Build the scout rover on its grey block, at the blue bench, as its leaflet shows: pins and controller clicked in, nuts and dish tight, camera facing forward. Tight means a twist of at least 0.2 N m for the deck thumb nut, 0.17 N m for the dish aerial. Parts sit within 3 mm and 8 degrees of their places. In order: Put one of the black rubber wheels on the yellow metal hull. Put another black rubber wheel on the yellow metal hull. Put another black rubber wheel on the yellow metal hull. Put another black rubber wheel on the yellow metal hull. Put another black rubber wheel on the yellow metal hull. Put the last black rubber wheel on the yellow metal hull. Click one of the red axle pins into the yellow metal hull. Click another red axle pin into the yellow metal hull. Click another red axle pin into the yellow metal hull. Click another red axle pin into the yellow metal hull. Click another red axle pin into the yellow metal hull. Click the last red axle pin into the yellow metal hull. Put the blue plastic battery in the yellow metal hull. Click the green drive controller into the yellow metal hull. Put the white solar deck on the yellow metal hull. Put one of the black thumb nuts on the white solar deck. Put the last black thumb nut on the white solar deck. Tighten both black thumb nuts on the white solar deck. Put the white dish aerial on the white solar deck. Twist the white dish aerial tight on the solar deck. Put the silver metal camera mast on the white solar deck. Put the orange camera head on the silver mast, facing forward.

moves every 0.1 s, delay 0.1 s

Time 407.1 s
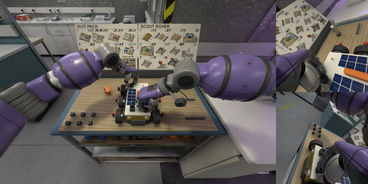C544 R510594314501600500405501531018t515530624i524563626m506563625r490540560e601537280 L492594356499600499435499424032t515477625i523430625m507430625r490459564e420556290 E500545

R500500500500545500500 L501500500500462500500
R500500501500548500500 L501500500500460500500
R500499501500548500500r500501498 L501500500500459500500
R499500501500549500500 L500501500500458500500e530500510
R499500501501548500500 L500501500499459501500
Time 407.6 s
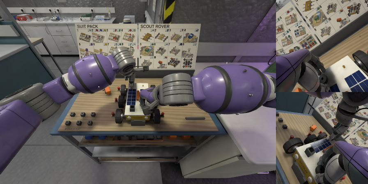C544 R510594313500600499466501594018t515530624i524563626m506562625r490542557e596542284 L492594356501600500508500400031t515476625i523430625m507430625r490459566e428559293 E500545

R499499501500549499500m500497499r500501499e455510524 L500500500499459501500
R500499501500538499500e462504518 L500501500500468501500
R500499501501519499500 L500500500500485501500
hold
hold
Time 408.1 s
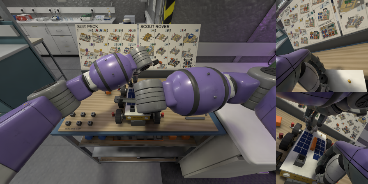C544 R510594313499600500526500597018t514529624i524562626m506562625r490543555e580546293 L492594356501600500556500417031t515476625i523430625m507430625r490459566e442559296 E500545

R500499501499500499500
hold
hold
R500500501t502506499i499497499m500499500e499493502 Lt500493500i500505500m500506500
R500500501500498500500t500501500i500500501m500499500e501490501 L500500500500501500500t500489500i500511500m500511500
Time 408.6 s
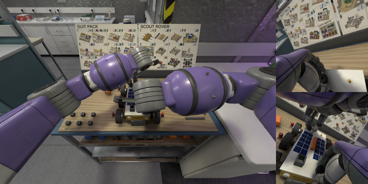C544 R510594313500600500526500597018t514529624i524562626m506562625r490543555e579546293 L492594356500600500556500417031t515476625i523430625m507430625r490459566e442559296 E500545

R500500501500490500500t500499500i500501500m500501500e508492497 L500500500500508500500t501495499i500502500m500502500
R500500501500480499500t500499500i500502500m500502500 L500500501500517500500i500501500m499500500
R500501500499465499500t500499500i500503500m500503500 L500501500500530500500t500500499i500504500
R500500500499453500500t500498500i500503500m500504500e542490477 L499500500500540500500t500494499i500504499m500504499
R501500500500447500500t501495500i500506500m500505500r500499504 L499500500500545500500t500489498i500505498m500506498r500500498
